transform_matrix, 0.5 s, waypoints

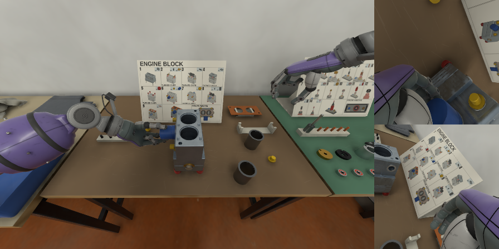R 530 -317 1043, 0 0 -100, 71 71 0, 38, tips 15 20 124, 24 73 125, 6 74 125, -10 40 66. L 470 80 939, 2 -100 -1, -16 -2 99, 41, tips 16 -18 124, 24 -74 125, 6 -75 125, -10 -40 59. Base. Head 0 45. Camera 182 0 1265, 71 0 -71, 0 -100 0
right matrix: -0.706 0.708 -0.003 0.530 0.708 0.706 -0.002 -0.317 0.001 -0.004 -1.000 1.043; gripper: 0.038; thumb: 0.015 0.020 0.124; index: 0.024 0.073 0.125; middle: 0.006 0.074 0.125; ring: -0.010 0.040 0.066
left matrix: 0.986 -0.164 0.017 0.470 0.015 -0.016 -1.000 0.080 0.165 0.986 -0.013 0.939; gripper: 0.041; thumb: 0.016 -0.018 0.124; index: 0.024 -0.074 0.125; middle: 0.006 -0.075 0.125; ring: -0.010 -0.040 0.059
base: 0.000 0.000 0.000
head: 0.000 0.785

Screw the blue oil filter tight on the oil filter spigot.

right matrix: -0.704 0.710 -0.006 0.530 0.710 0.704 0.004 -0.317 0.007 -0.001 -1.000 1.043; gripper: 0.039; index: 0.024 0.072 0.125; middle: 0.006 0.073 0.125
left matrix: 0.464 -0.886 0.023 0.469 0.014 -0.019 -1.000 0.079 0.886 0.464 0.003 0.939; gripper: 0.026; thumb: 0.015 -0.027 0.123; index: 0.023 -0.070 0.124; middle: 0.007 -0.070 0.124; ring: -0.010 -0.041 0.057
base: 0.001 0.000 0.000
head: 0.000 0.783
